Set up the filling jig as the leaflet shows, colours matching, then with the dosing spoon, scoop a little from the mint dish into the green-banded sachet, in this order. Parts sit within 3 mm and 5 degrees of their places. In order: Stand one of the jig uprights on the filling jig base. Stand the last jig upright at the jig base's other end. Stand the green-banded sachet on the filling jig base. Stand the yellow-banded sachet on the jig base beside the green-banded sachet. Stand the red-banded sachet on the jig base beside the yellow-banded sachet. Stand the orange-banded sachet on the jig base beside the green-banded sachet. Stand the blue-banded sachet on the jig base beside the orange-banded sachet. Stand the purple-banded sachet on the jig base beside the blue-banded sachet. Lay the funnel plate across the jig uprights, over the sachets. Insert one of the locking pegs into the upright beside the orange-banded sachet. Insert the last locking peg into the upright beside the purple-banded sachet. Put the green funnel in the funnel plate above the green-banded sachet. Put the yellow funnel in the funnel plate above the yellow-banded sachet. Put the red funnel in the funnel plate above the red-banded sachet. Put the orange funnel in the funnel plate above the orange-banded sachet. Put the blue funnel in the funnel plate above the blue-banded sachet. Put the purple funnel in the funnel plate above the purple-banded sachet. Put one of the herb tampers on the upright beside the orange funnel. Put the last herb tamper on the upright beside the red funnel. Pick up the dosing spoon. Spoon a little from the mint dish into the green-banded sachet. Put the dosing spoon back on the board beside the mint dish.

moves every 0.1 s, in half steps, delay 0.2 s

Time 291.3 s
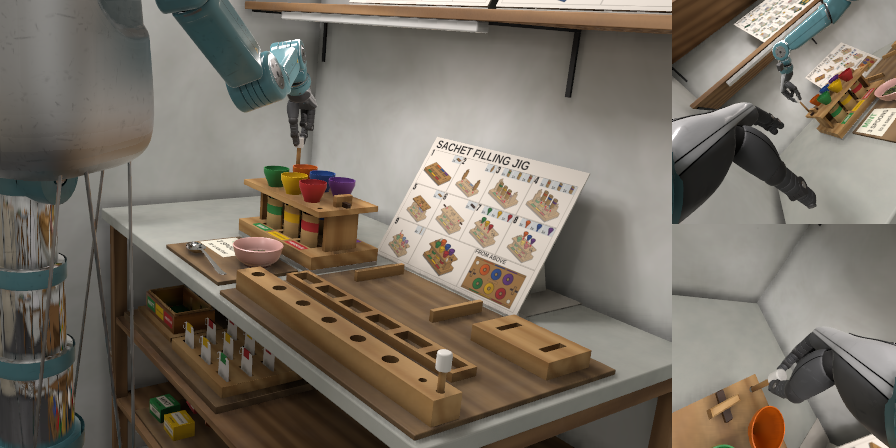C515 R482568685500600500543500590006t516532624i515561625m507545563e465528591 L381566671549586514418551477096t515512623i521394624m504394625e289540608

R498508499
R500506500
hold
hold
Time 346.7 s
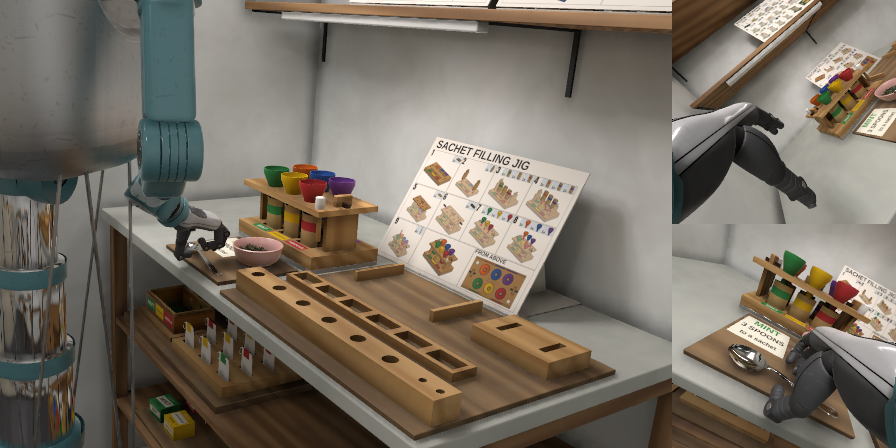C515 R439617610499594534584483552025t516519606i516575608m506544574e443549517 L381566671549586514418551477096t515512623i521394624m504394625e289540608

R495418497e511490478
R493418495e507492480
R493430495e500494486
R493446495e500496490
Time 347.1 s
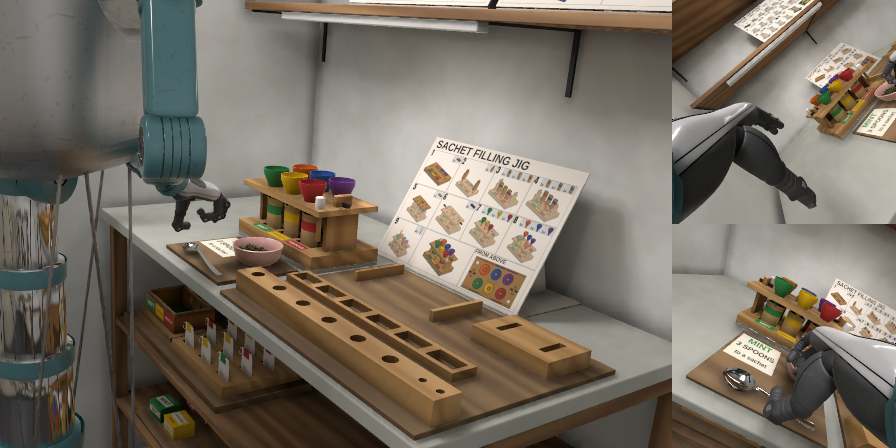C515 R438600610499594534584483552028t516517606i516577608m506544574e445547513 L381567671550586514418551476096t515512623i521394624m504394625e289540608

R495466497
R498480499
R499490502
R499496502
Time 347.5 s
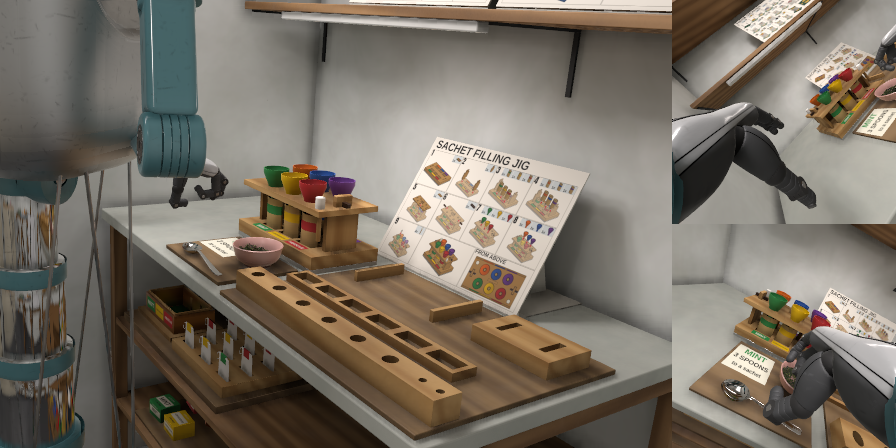C515 R437591609499594534584483552028t516517606i516577608m506544574e444546511 L381566671549586514418551476096t515512623i521394624m504394625e289540608

hold
hold
hold
hold
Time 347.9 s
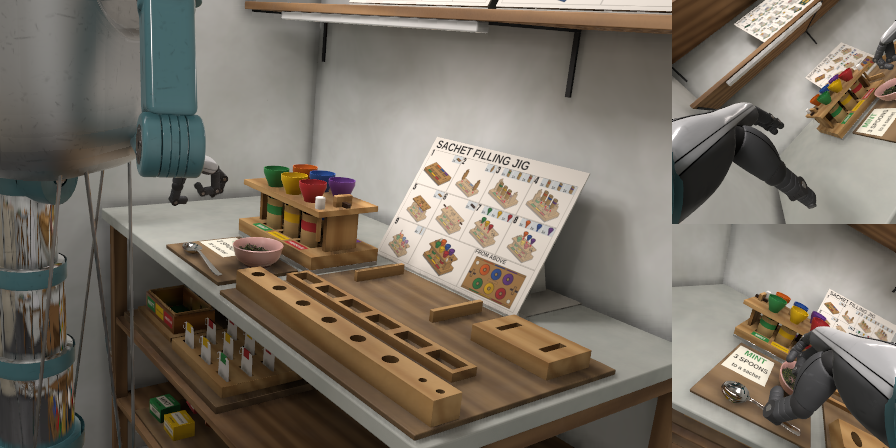C515 R437591609499594534584483552028t516517606i516577608m506544574e444546511 L381566671549586514418551477096t515512623i521394624m504394625e289540608

hold
hold
hold
hold
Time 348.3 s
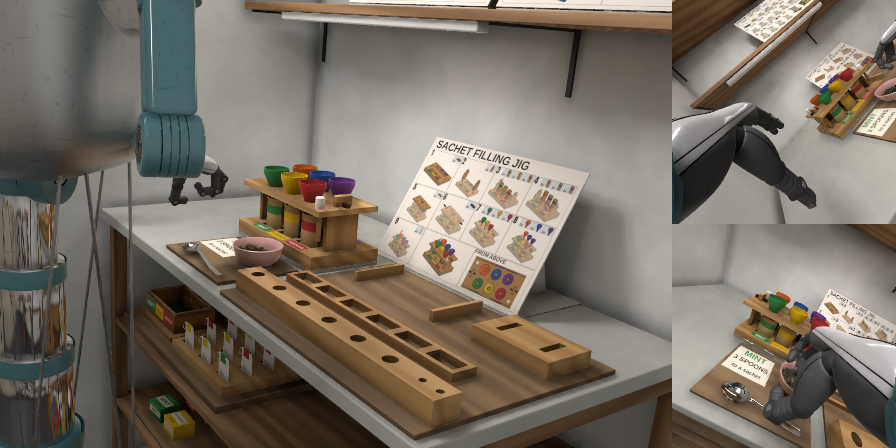C515 R437591609499594534584483552028t516517606i516577608m506544574e444546511 L381566671549586514418551477096t515512623i521394624m504394625e289540608

hold
hold
hold
hold
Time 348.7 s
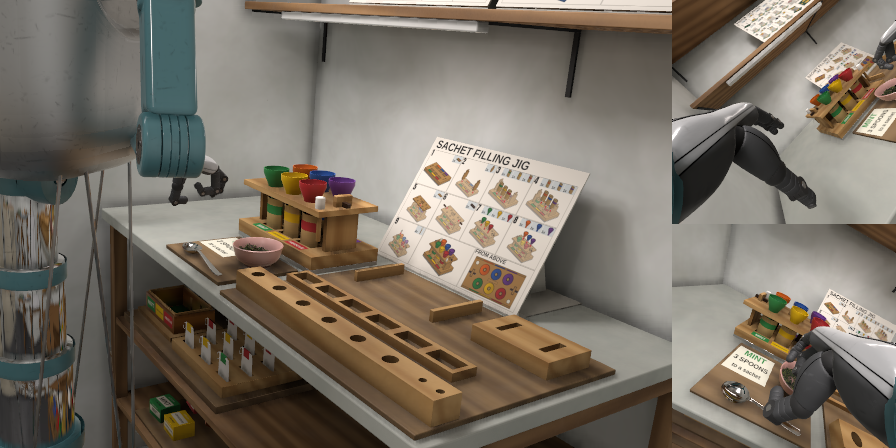C515 R437591609499594534584483552028t516517606i516577608m506544574e444546511 L381566671549586514418551477096t515512623i521394624m504394625e289540608

done
